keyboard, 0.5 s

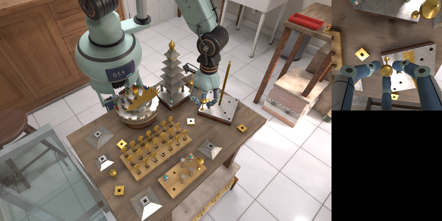R 129 575 540, 0 100 0, 94 0 35, 26, tips 0 -22 146, 18 10 146, -18 10 146. Base. Camera 655, -2 76 65, 100 3 0

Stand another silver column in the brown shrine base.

> r10 z3 thumb 0 4 0 index -3 -1 0 middle 3 -1 0
